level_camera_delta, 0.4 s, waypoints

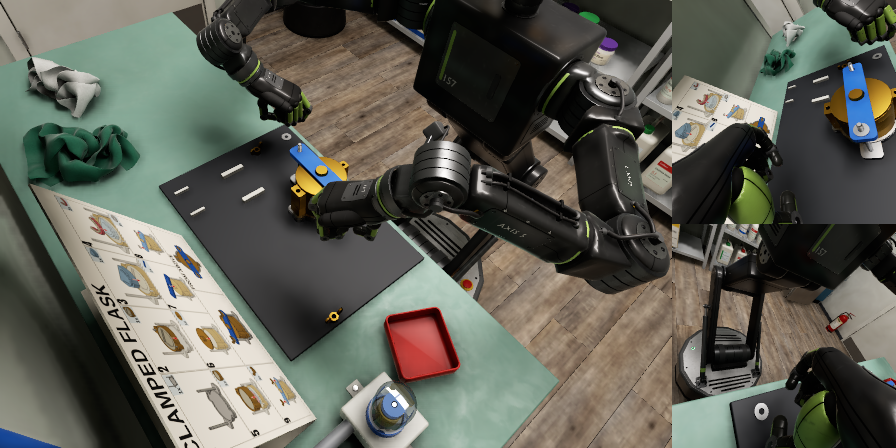R -66 662 730, 4 100 0, 100 -4 -7, 19, tips 16 23 106, 17 70 108, 7 44 74, -10 40 66, -22 39 60. L 49 561 381, -1 100 1, 94 2 -33, 18, tips 16 -24 106, 17 -69 107, 7 -44 74, -10 -40 66, -21 -39 59. Base. Camera 1618, 6 82 57, 100 -7 0

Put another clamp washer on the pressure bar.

R500516500500500500499t500500500i499500500m500500500l500500500 L496480411499448499501t500500500i500500500m500500499r500499499l500500499 B500500500
